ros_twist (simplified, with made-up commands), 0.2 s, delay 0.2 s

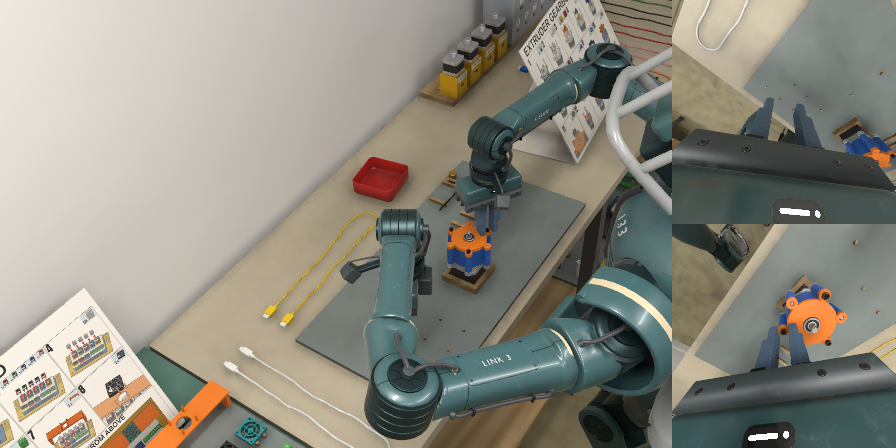R 404 -15 128, 0 0 -100, 46 89 0, 15. L 376 266 144, 0 0 -100, 57 -82 0, 29. Base. Camera -209 940 1193, 54 -50 -68, -74 -66 -10

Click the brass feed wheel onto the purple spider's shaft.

right_twist: {linear: {x: 0.018, y: -0.020, z: 0.055}, angular: {x: 0.00, y: 0.00, z: 0.21}}
right_gripper: {position: 0.015}
left_twist: {linear: {x: 0.000, y: 0.000, z: 0.000}, angular: {x: 0.00, y: 0.00, z: 0.00}}
left_gripper: {position: 0.029}
cmd_vel: {linear: {x: 0.000, y: 0.000}, angular: {z: 0.00}}
